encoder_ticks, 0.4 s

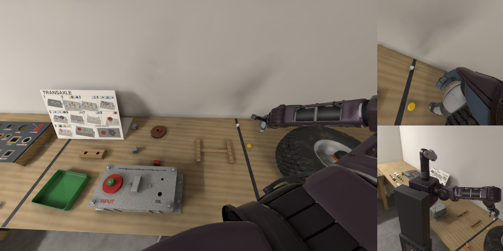R joints -9 106 -31 111 41 -45 106, 366 -504 174, -1 0 -100, 62 -78 -1, 36, tips 13 15 104, 20 64 106, 5 64 105, -9 33 56, -18 33 50. Torso joints 802. Base. Head -20 50. Camera 122 -30 669, 60 -22 -77, -34 -94 0
1944,3260,1694,3315,2512,1534,3250,36,13,15,104,20,64,106,5,64,105,-9,33,56,-18,33,50,802,0,0,2048,1820,2617

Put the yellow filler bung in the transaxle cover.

1924,3187,1717,3289,2465,1509,3237,37,13,15,104,20,64,106,5,64,105,-9,33,56,-18,33,50,802,0,0,2048,1821,2617
